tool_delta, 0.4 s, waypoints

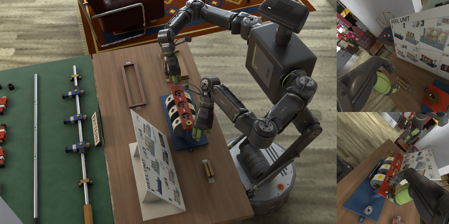R -21 1344 1298, 1 100 0, 22 0 -98, 19, tips 15 29 124, 24 63 125, 6 64 126, -10 43 56, -22 42 51. L 73 1315 959, -1 100 0, 28 0 96, 36, tips 15 -22 124, 24 -73 125, 7 -72 126, -10 -40 66, -21 -39 60. Base. Camera 2392, -3 77 63, 100 4 0

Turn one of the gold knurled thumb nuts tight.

R500499503500500420485t502514496i499493498m500494498r500500500l501499500 L541549500499499466499t500500501i500500500m500500500r500500500l500500500 B500500500
